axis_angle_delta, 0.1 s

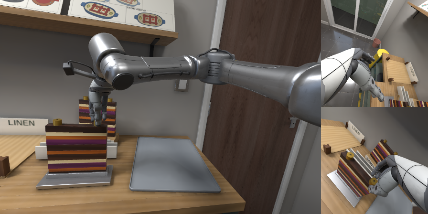R 673 -123 217, 0 -1 -100, 95 -31 0, 31, tips 15 27 134, 25 74 135, 6 74 135, -12 75 132. L 574 229 371, 64 -49 -59, -36 -87 33, 104, tips 9 10 133, 25 -112 135, 7 -113 135, -11 -113 131. Base. Camera 195 89 386, 66 -72 -21, -72 -69 9

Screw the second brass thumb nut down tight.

right position: 0.0 -0.1 -0.2; rotation: 0.11 0.00 0.99 4.7; gripper: 3.1; thumb: 0.0 0.0 0.0; index: 0.1 0.0 0.0; middle: 0.1 0.1 0.0; ring: 0.0 0.0 0.0
left position: 0.0 0.0 0.0; rotation: 0.64 -0.45 0.63 0.1
base: 0.0 0.0 0.0
